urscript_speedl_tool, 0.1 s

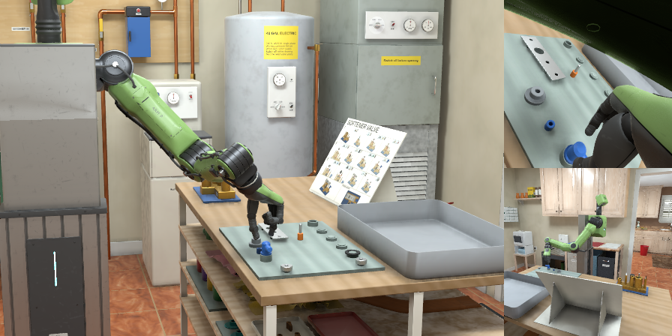R 32 498 1799, 0 100 -1, 76 0 65, 20, tips 15 22 124, 15 71 125, 6 43 75, -10 40 66. Base. Camera 1401, 0 18 98, 100 0 0

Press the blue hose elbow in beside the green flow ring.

speedl(in_tool([0.000, 0.000, 0.000, 0.00, 0.00, 0.00]), a=5)
rq_move(202)
set_thumb([0.000, 0.000, 0.000])
set_index([0.000, 0.000, 0.000])
set_middle([0.000, 0.000, 0.000])
set_ring([0.000, 0.000, 0.000])
set_base([0.000, 0.000, 0.00])
